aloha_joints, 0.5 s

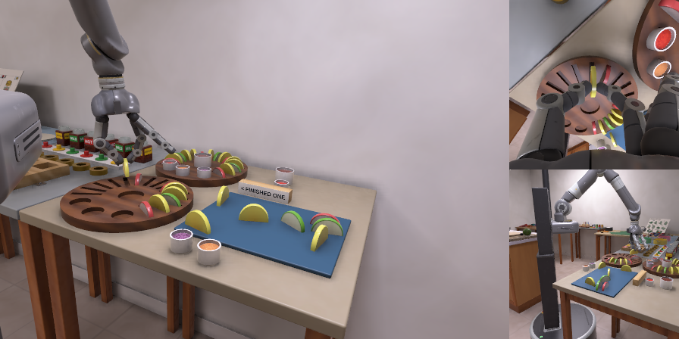R joints 13 40 -8 105 -11 38 58, 565 -205 93, 0 -10 -99, 8 -99 10, 6, tips 0 -16 176, 30 119 162, 0 13 178, -30 119 162. Torso joints 870. Base. Camera -326 -196 333, 88 -38 -29, -38 -92 7
[0.225, 0.699, -0.139, 1.840, -0.188, 0.665, 1.005, 0.04, 0.000, -0.016, 0.176, 0.030, 0.119, 0.162, 0.000, 0.013, 0.178, -0.030, 0.119, 0.162, 0.870, 0.000, 0.000, 0.000]

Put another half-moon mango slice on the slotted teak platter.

[0.226, 0.735, -0.136, 1.839, -0.170, 0.619, 1.019, 0.00, 0.000, -0.013, 0.175, 0.030, 0.119, 0.162, 0.000, 0.009, 0.177, -0.030, 0.119, 0.162, 0.871, 0.000, 0.000, 0.000]
